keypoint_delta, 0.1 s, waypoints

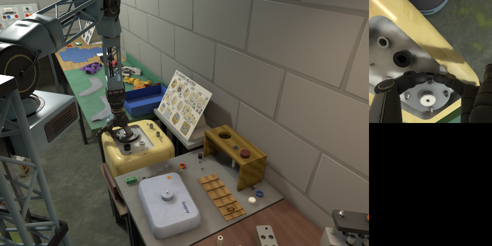R -350 855 1230, -3 100 1, -93 -3 36, 13, tips 0 -19 158, 30 125 157, 0 17 160, -30 121 160. Camera 878, 0 52 85, 100 0 0

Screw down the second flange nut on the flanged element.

R509500504494500503502500499t500500499i500500500m500500500r500504496
